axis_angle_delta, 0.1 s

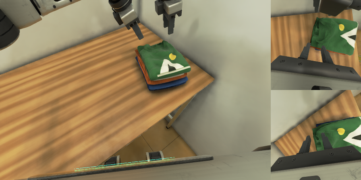R 587 -192 960, 9 -23 -97, -99 -16 -5, 37. L 566 -66 959, 12 -44 -89, -98 -17 -5, 37. Base. Head -6 57. Camera 109 -7 1251, 54 -5 -84, -10 -99 0

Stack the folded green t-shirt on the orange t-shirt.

right position: -0.4 0.9 0.9; rotation: 0.33 0.27 0.91 0.8; gripper: 4.2
left position: -0.6 0.9 0.9; rotation: 0.26 0.56 0.79 1.3; gripper: 4.2
base: 0.0 0.0 0.0
head: -0.1 -0.1
